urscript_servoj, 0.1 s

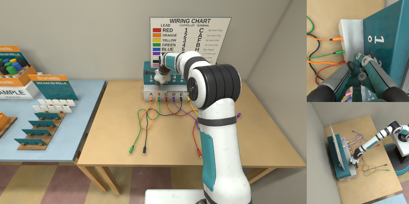R joints -11 35 79 3 41 67, 769 146 980, 40 11 -91, 51 -85 13, 11, tips 0 24 106, 5 -11 149, -4 4 142, 4 -11 125, 23 9 80. Torso joints 608. Base. Head 0 45. Camera 21 187 1557, 71 0 -71, 0 -100 0
servoj([-0.1911, 0.6177, 1.3814, 0.0453, 0.7144, 1.1621])
rq_move(237)
set_thumb([0.000, 0.024, 0.106])
set_index([0.005, -0.011, 0.149])
set_middle([-0.004, 0.004, 0.142])
set_ring([0.004, -0.011, 0.125])
set_little([0.023, 0.009, 0.080])
set_torso([0.608])
set_base([0.000, 0.000, 0.0000])
set_head([0.0011, 0.7847])

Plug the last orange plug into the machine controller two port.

servoj([-0.1900, 0.6289, 1.3632, 0.0445, 0.7127, 1.1626])
rq_move(212)
set_thumb([0.000, 0.027, 0.099])
set_index([0.004, -0.002, 0.147])
set_middle([0.014, 0.009, 0.150])
set_ring([0.012, -0.017, 0.114])
set_little([0.020, 0.007, 0.092])
set_base([0.000, 0.000, -0.0002])
